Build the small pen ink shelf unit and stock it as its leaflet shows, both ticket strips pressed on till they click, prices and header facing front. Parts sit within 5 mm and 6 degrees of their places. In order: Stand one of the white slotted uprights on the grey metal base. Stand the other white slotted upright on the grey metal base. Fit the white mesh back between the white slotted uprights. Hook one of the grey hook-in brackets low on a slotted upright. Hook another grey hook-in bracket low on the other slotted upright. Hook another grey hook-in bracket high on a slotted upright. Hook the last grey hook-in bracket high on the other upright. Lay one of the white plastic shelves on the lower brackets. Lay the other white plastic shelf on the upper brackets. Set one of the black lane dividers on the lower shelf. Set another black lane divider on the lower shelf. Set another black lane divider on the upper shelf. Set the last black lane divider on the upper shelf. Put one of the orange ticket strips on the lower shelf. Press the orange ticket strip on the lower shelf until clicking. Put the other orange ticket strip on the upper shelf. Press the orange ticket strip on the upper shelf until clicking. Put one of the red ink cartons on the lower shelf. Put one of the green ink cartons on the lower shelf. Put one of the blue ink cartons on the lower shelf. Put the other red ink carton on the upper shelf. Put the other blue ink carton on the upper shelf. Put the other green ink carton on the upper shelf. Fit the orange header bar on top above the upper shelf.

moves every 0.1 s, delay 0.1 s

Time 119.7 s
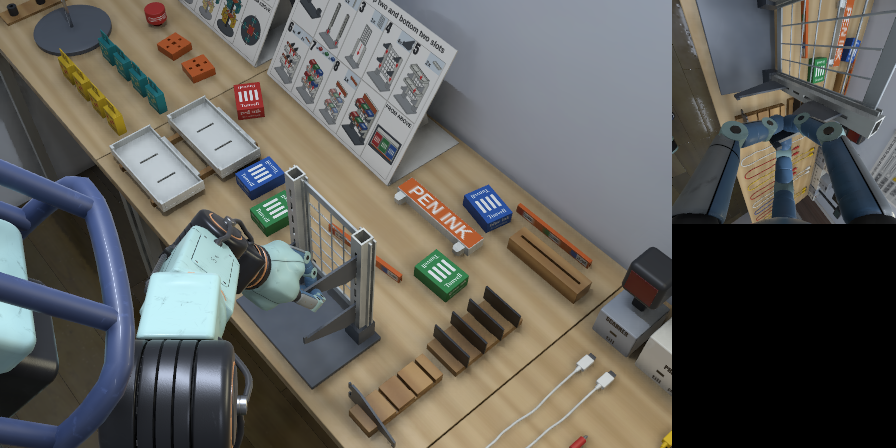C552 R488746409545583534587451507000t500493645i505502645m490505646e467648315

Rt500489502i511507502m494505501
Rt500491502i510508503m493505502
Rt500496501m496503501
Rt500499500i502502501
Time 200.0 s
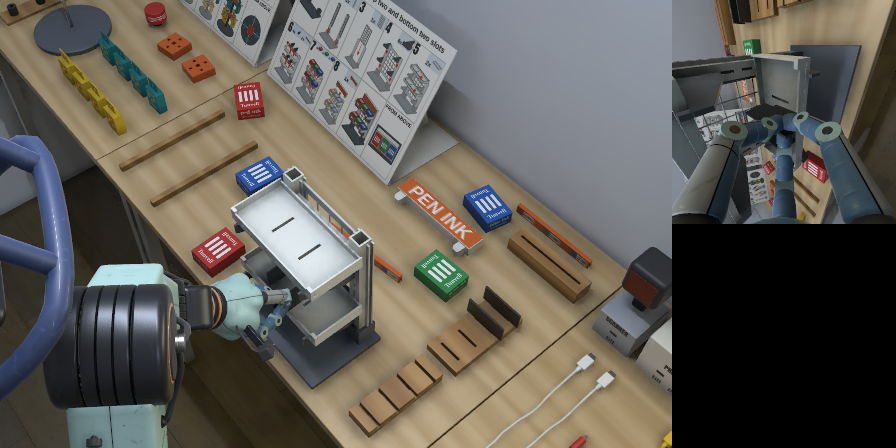C552 R476761412555568548421561503000t500493645i505501645m492505646e453650329

R510506509501502501500
R510508508
R510506508500500501500
R509504507500500501500
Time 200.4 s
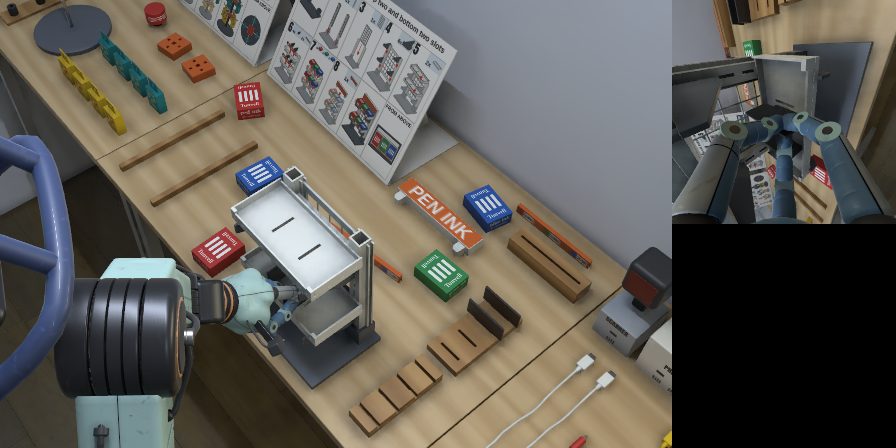C552 R479763415555569547420560506000t500493645i505501645m492505646e454652333

R506503505500500501500
R502503502
R500503500
R500503499
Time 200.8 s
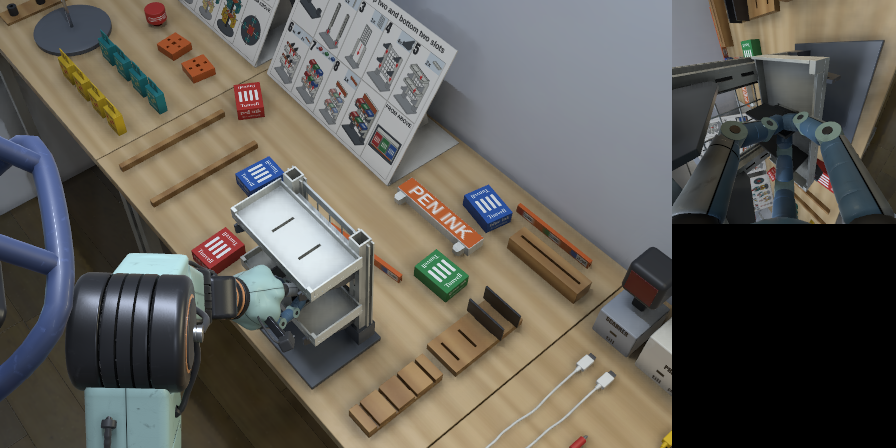C552 R483765418554569547419559506000t500493645i506501645m492505646e455653335

hold
R500502500
hold
hold
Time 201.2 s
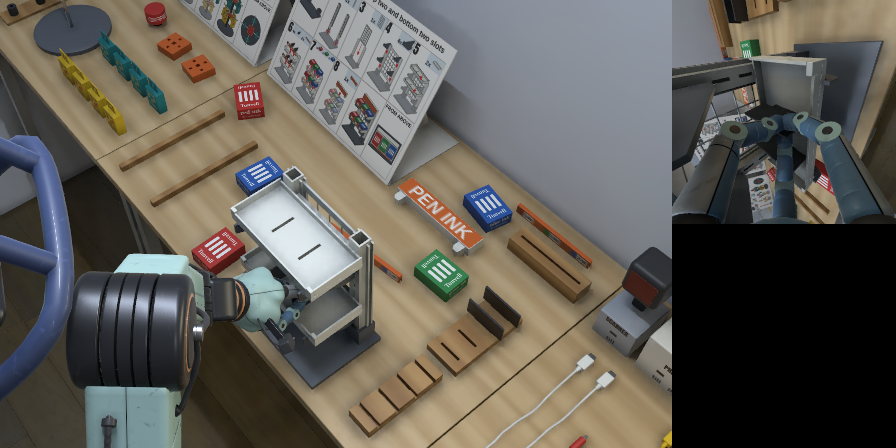C552 R482766417554569547420559506000t500493645i506501645m492505646e455653335

hold
R500501500
R501503500
R501503501
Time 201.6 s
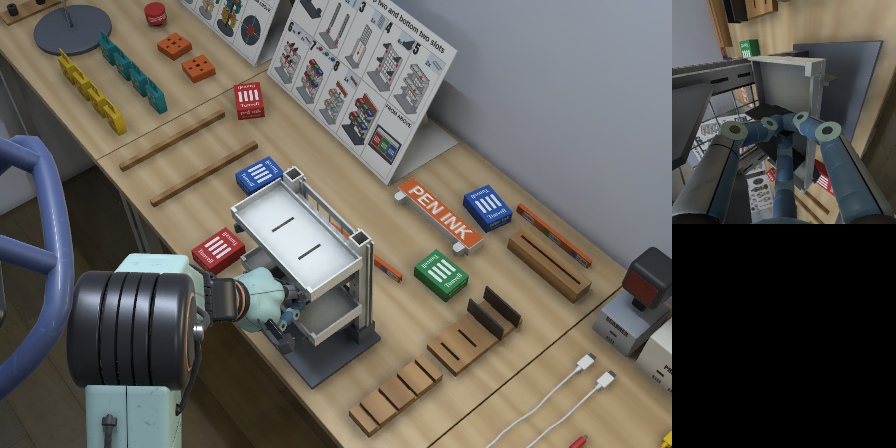C552 R483766417554569547420559506000t500493645i506501645m492505646e455654335

R501503501
hold
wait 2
Rt500516490i479489484m522486484
Rt500501500i499500500m501500500
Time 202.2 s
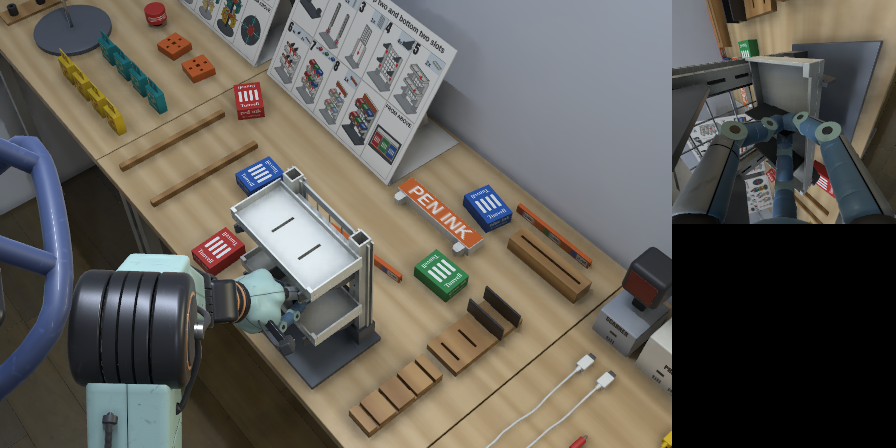C552 R483767417554569547420559506000t500493645i506501645m492505646e455654336

Rt500498500i502501500m498501500
Rt500496500i503502500m497502500
Rt500498499i503502499m498501499
hold
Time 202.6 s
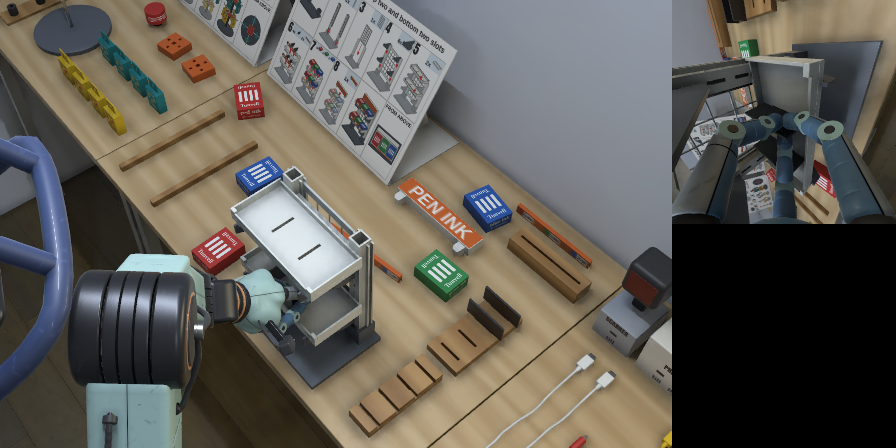C552 R483767417554569547419559506004t500490645i507502645m489507647e455654336

hold
hold
R499499499t500497501i508506502m498501500
R498496498t500495501i510508503
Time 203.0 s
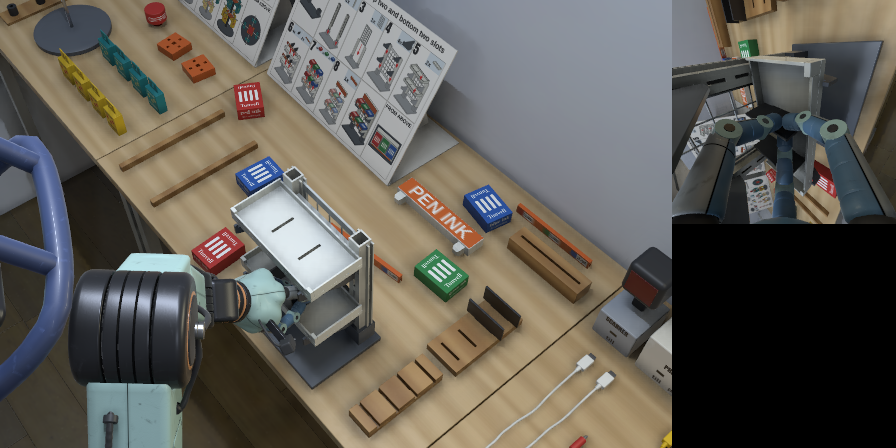C552 R483767418554570547419559506006t500489645i508502644m488508646e455654336

R497494498t500494501i511509503m497501500
R497495498t500496501i508507502
R495493496i504504501
R491489492i501501501
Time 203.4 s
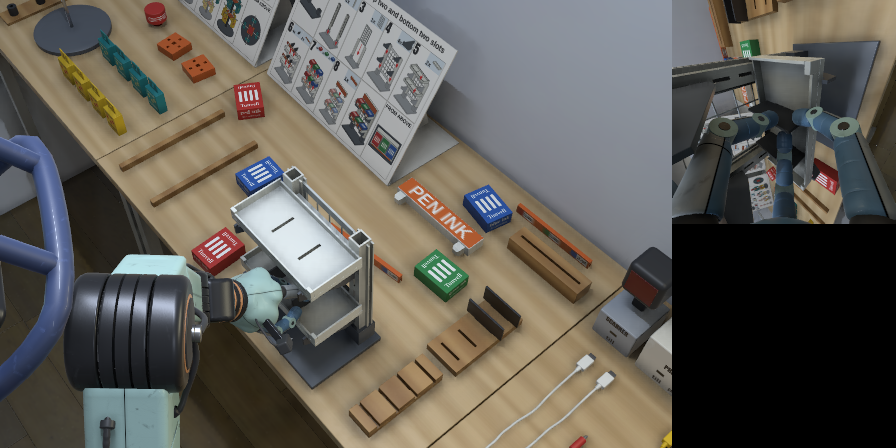C552 R482765417554569547419559506020t500484646i518510647m486509646e455653334

R490487491i498499500
R492489492i496497499
R495493496
Rt500499500
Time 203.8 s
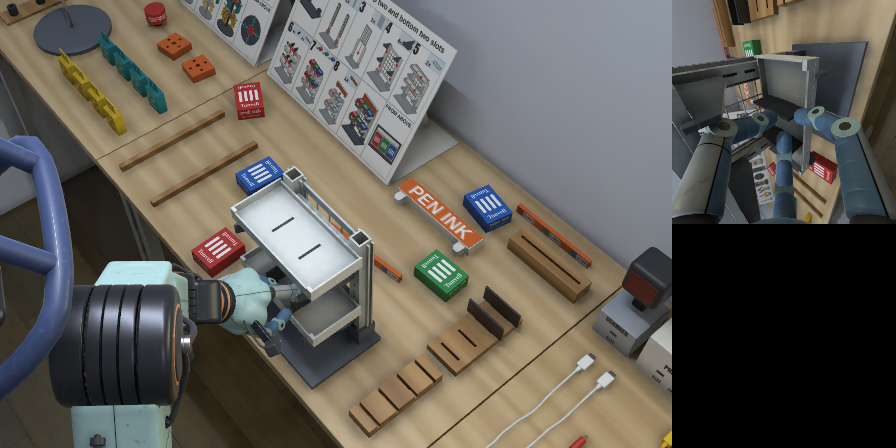C552 R478760413554569547419559506020t500483646i518511647m485509646e454650329

Ri499499500
hold
hold
R495494497t500498500i501500500m499500500
R489487494499501502500t500498501
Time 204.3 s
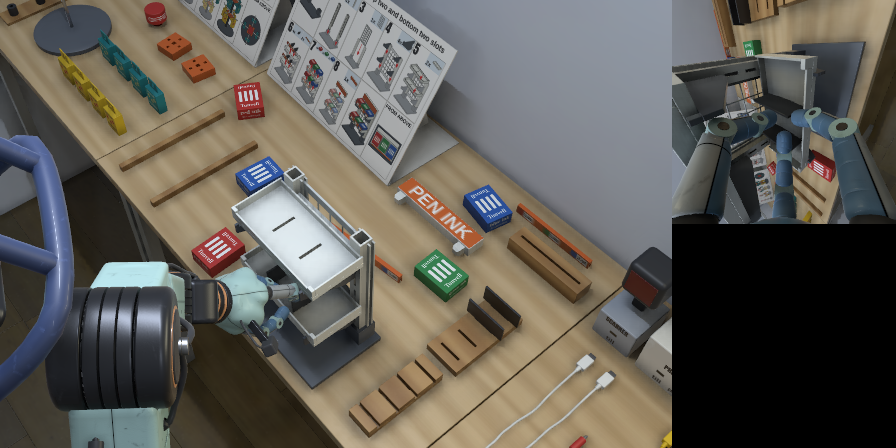C552 R477759413554569547420559506019t500483646i515509647m485509646e454649329

R482480491498503506500
R477476491498505511500
R476476497499506515500t500501500
R477475504499505519500
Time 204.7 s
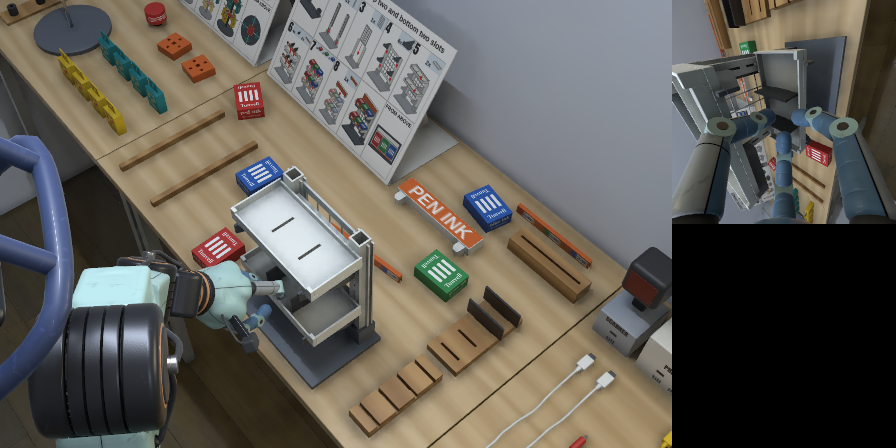C552 R471753410552573544416554508021t500481647i516509647m484509646e453645320

R481471511501504521500
R489466516503504521500
R509462516503504517500
R528459513503504513500
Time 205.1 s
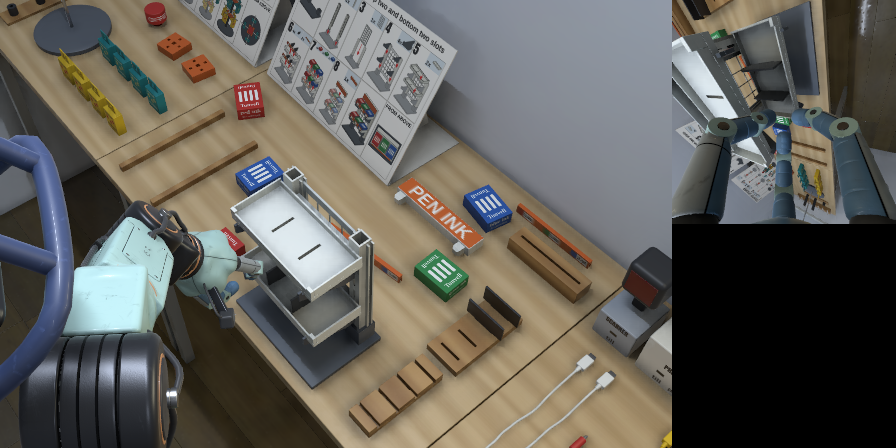C552 R461739413529586542404525515021t500482647i516509647m484509646e455642312

R544467504501506509500
R554477495498508505500
R558489489496510504500
R558498486495513505500
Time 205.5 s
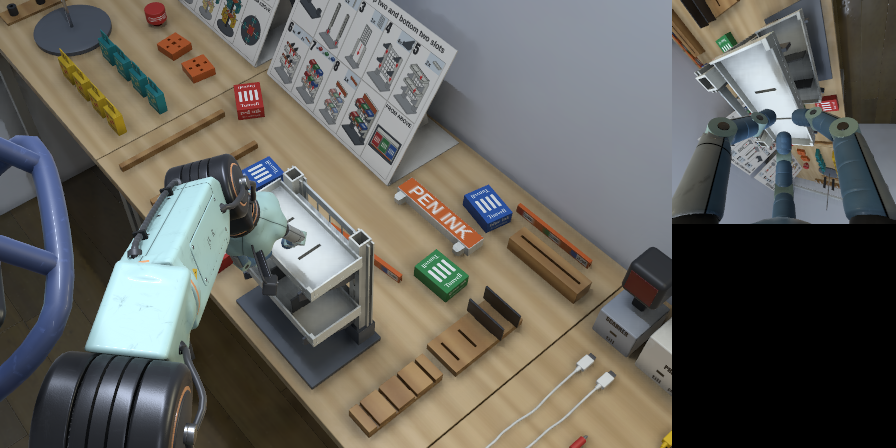C552 R479725415520589541404511524021t500482647i516509647m484509646e459641307

R559506485494517509500
R557513485494519512500
R556519488495521514500
R557523491496524516500
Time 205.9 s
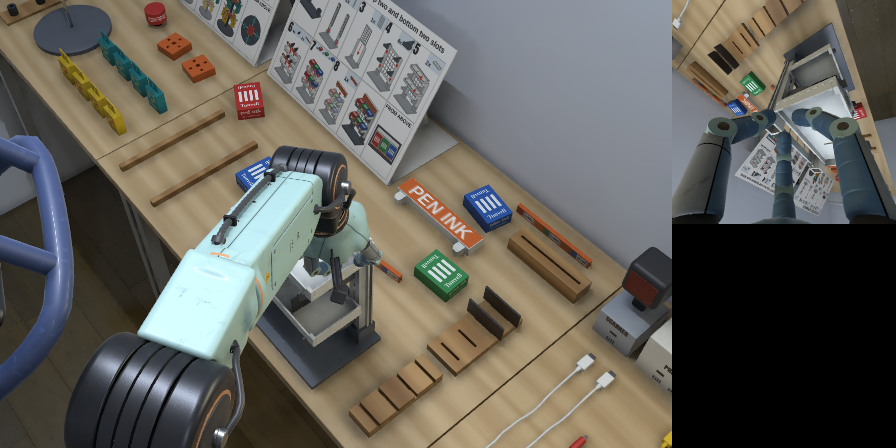C552 R504727408516595529411501546021t500482647i516509647m484509646e466643312

R557527497497524518500
R556529501499523519500
R555532505501522518500
R553533507503520518500
